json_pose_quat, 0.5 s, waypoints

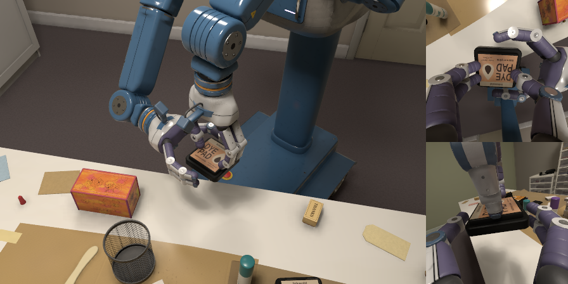R 619 153 144, 0 100 0, 99 0 -13, 93, tips 0 -56 146, 12 54 147, -12 54 147. L 621 160 176, 0 0 -100, 0 -100 0, 47, tips 0 31 145, 12 -34 147, -12 -34 147. Camera 985 462 684, -54 -44 -72, -65 76 1
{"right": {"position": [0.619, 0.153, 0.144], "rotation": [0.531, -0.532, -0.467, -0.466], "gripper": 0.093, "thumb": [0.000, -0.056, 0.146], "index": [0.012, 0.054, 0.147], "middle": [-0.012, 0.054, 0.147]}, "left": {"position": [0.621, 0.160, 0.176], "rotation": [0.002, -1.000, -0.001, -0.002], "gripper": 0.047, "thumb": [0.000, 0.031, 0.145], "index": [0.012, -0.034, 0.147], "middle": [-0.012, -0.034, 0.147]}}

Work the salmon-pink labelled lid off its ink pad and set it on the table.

{"right": {"position": [0.618, 0.153, 0.144], "gripper": 0.059, "thumb": [0.000, -0.034, 0.144], "index": [0.012, 0.033, 0.146], "middle": [-0.012, 0.033, 0.146]}, "left": {"gripper": 0.032, "thumb": [0.000, -0.002, 0.131], "index": [0.012, -0.006, 0.139], "middle": [-0.012, -0.006, 0.139]}}
